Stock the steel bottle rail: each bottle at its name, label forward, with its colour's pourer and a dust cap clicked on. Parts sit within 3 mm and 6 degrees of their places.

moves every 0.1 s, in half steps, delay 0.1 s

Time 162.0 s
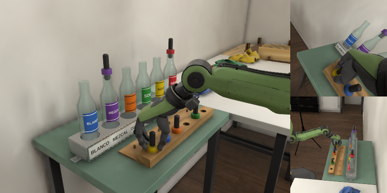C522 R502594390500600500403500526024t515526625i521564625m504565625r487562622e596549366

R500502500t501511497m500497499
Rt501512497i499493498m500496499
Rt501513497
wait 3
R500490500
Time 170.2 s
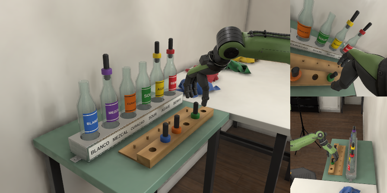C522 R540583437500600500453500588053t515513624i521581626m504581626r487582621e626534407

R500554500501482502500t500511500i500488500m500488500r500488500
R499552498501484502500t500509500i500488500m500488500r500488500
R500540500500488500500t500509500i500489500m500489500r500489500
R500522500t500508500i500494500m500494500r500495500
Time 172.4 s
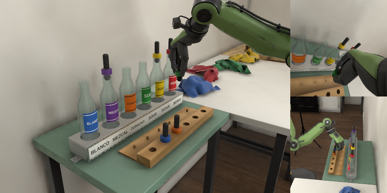C522 R521551441500600500468500595022t515527624i521564626m504564625r487557621e596535413

R415420523500484500500
R409448524500476500500
R412476522500476500500
R425498519501478502500
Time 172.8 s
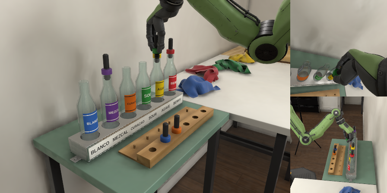C522 R502539446501600499455501589022t515527624i521564626m504564625r487557621e575530413

R453514511501486502500
R479522504501492502500t500512497
R496516500
R500508500
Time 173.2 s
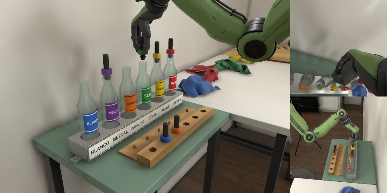C522 R496542448500600500449500586022t514527624i521564626m504564625r487557621e572530411

hold
hold
hold
hold
R500500500
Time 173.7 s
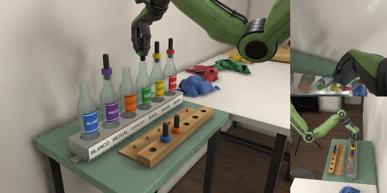C522 R496543448500600500449500586022t514527624i521564626m504564625r487557621e572530411

R497504499500498500500
R497512499
R499518498500498500500
R500518500
R500516500
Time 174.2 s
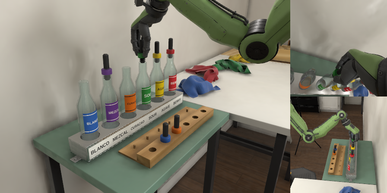C522 R495545448500600500448500585022t514527624i521564626m504564625r487557621e573531411

R500514500
R502512499500498500500
hold
R499502498
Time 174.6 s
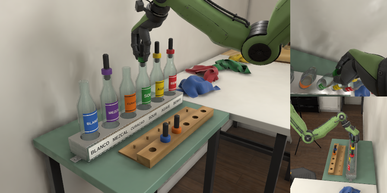C522 R496548448500600500447500585022t514527624i521564626m504564625r487557621e574531410

hold
hold
R500498500t501509498i500494498m501497499
Rt500503500i500498500m500499500
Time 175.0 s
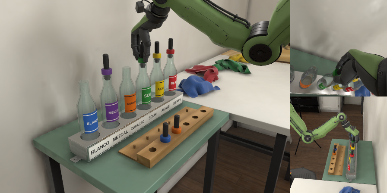C522 R495548447500600500447500585022t514527624i521564626m504564625r487557621e574531410

R500496500t500499500i500501500m500501500r500501500
R500494500t500498500i500502500m500502500r500503500
R500482500500502500500t500497500i500503500m500503500r500504500
R500468500t500496500i500504500m500504500r500505500
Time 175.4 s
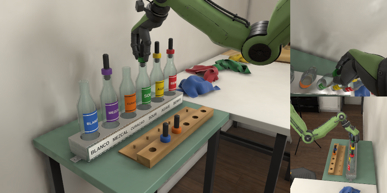C522 R495546448500600500447500585027t514524624i521566626m504566625r487560621e573531410

R500444500500504500500t501490500i500513500m500512500r500519500
R501426497500504500500t501483500i500519500m500516500r500525500
R507432489500504500500t501487500m500515500
R518452477
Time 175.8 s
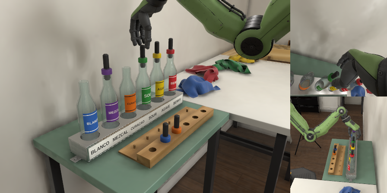C522 R496533447500600500450500586059t515509625i521584626m504582626r487584622e568527413

R537482453499496498500
R552512429499492498500
R565542412500484500500
R568566405500478500500
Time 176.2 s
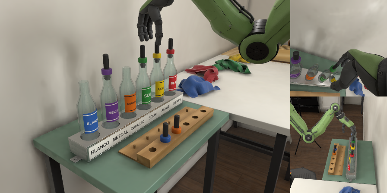C522 R506535434500600501445499583064t515507625i521586626m504586625r487586621e577533409

R560594415499474498500
R547614432499472498500
R538624443497472499500
R531624452498472501500
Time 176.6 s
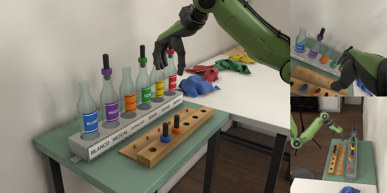C522 R517557419500600500429500571064t515507625i521586626m504586625r487586621e600543396

R524610466498478501500
R515590479500484500500
R505566490500490500500
R500544496500494500500
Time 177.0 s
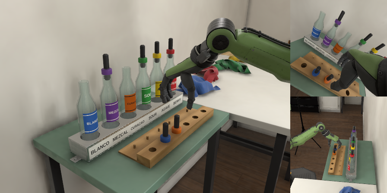C522 R521576414500600500421500561064t515507625i521586626m504586625r487586621e612545389

R499522498
hold
hold
hold
hold
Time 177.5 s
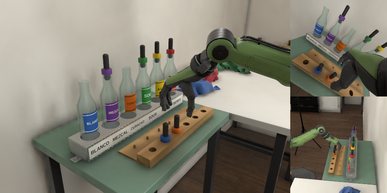C522 R521579414500600500420500560064t515507625i521586626m504586625r487586621e613545388

hold
R500516500500498500500t500504500i500497500m500496500r500496500
R500534500500496500500t500512500i500490500m500488500r500488500
R501550497500494500500t500512500i500490500m500488500r500488500
R499554498500494500500t500511500i500489500m500487500r500488500
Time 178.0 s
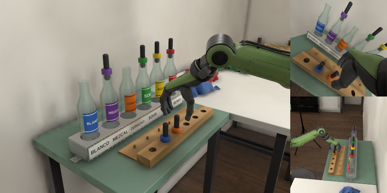C522 R521585413500600500418500558045t515517625i521578626m504576626r487576622e613546386

R500550500500496500500t500510500i500487500m500487500r500488500
R500540500500496500500t500510500i500487500m500494500r500490500
R500524500t500509500i500492500m500494500r500495500
Rt500501500r500497500
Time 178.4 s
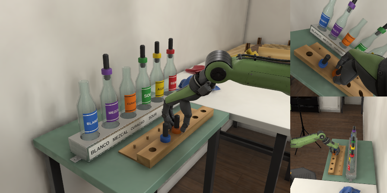C522 R521594413500600500417500555024t515526625i521565626m504565626r487564622e614546385

Rt501504498i500496498m500498499r500494500
Rt501509497i499493497m501497498
Rt501513497i499493498
Rt501513497
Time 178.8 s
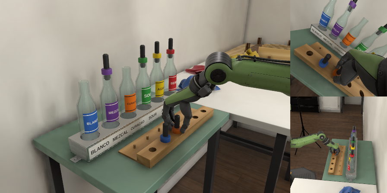C522 R521594413500600500417500555022t515527624i521564625m504564625r487558622e614546385

Ri500493498m500497499
Ri500492498m500496499
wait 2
R500488500
R500470500500502500500
